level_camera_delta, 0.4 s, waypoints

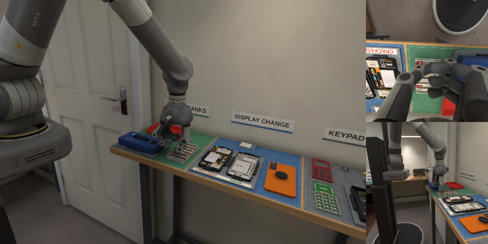R -15 359 688, 0 100 0, -87 0 48, 0, tips 0 0 176, 30 14 132, 0 14 132, -30 14 132. Base. Camera 406, 1 35 94, 100 -2 0

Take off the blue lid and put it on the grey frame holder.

R382457574501500501500t500499500i500500500m500500500r500500500 B500500500
